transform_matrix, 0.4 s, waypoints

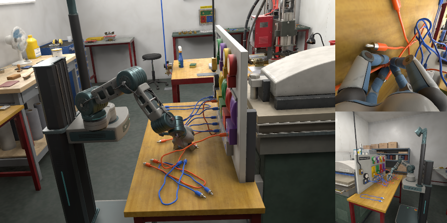R 489 -93 825, 15 73 -67, 78 33 53, 8, tips 0 -20 155, 10 0 157, 0 7 157, -20 0 155. Base. Camera 522 -1462 1522, -8 93 -36, 100 6 -7
matrix: -0.606 0.782 0.146 0.489 0.600 0.329 0.730 -0.093 0.523 0.529 -0.668 0.825; gripper: 0.008; thumb: 0.000 -0.020 0.155; index: 0.010 0.000 0.157; middle: 0.000 0.007 0.157; ring: -0.020 0.000 0.155
base: 0.000 0.000 0.000

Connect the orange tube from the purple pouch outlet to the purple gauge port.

matrix: -0.578 0.797 0.176 0.492 0.630 0.298 0.717 -0.092 0.519 0.525 -0.674 0.863; gripper: 0.000; thumb: 0.000 -0.014 0.152; index: -0.005 0.000 0.148; middle: 0.000 -0.008 0.148; ring: -0.009 0.000 0.150
